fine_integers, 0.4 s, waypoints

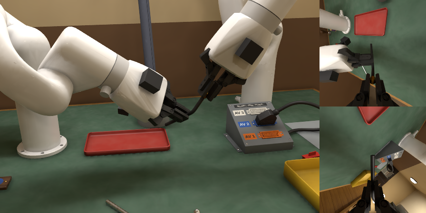R 286 -37 962, 5 81 -59, -66 47 59, 7. L 321 25 1021, -16 -53 -83, 10 83 -55, 11. Camera 891 -279 1214, -89 30 -35, 33 95 -2
28644,-3665,96219,-8553,23657,11794,657,32066,2527,102124,-2147,-28901,8535,1106

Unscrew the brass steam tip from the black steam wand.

28630,-3771,96133,-8537,23754,11716,0,32135,2623,102204,-2193,-28896,8531,2124
